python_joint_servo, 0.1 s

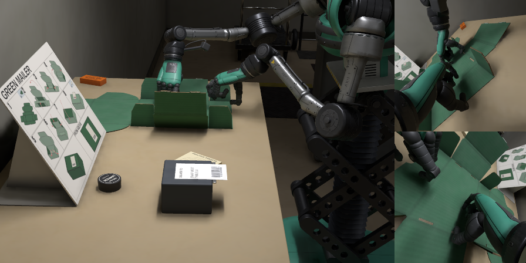R joints 58 17 -47 67 68 -77 -54, 563 -47 786, 0 -12 -99, 9 99 -12, 33, tips 15 14 109, 15 80 110, 6 43 75, -10 40 66, -21 39 59. L joints 16 20 -49 125 -11 -79 42, 410 -6 805, 17 -4 -98, -96 22 -17, 27, tips 16 -18 107, 16 -76 108, 6 -44 74, -10 -40 66, -21 -39 60. Torso joints 231. Base. Camera 452 1759 1446, 2 -92 -39, -100 -3 2
right.servo_j([1.007, 0.299, -0.828, 1.168, 1.184, -1.346, -0.945])
right.gripper.move(0.033)
right.move_thumb(0.015, 0.014, 0.109)
right.move_index(0.015, 0.080, 0.110)
right.move_middle(0.006, 0.043, 0.075)
right.move_ring(-0.010, 0.040, 0.066)
right.move_little(-0.021, 0.039, 0.059)
left.servo_j([0.282, 0.343, -0.862, 2.185, -0.198, -1.378, 0.730])
left.gripper.move(0.027)
left.move_thumb(0.016, -0.018, 0.107)
left.move_index(0.016, -0.076, 0.108)
left.move_middle(0.006, -0.044, 0.074)
left.move_ring(-0.010, -0.040, 0.066)
left.move_little(-0.021, -0.039, 0.060)
torso.move(0.231)
base.move(0.000, 0.000, 0.000)

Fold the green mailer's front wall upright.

right.servo_j([1.004, 0.293, -0.845, 1.149, 1.170, -1.347, -0.948])
right.gripper.move(0.037)
right.move_index(0.013, 0.088, 0.114)
left.servo_j([0.285, 0.342, -0.860, 2.182, -0.194, -1.379, 0.729])
left.gripper.move(0.026)
left.move_thumb(0.016, -0.018, 0.106)
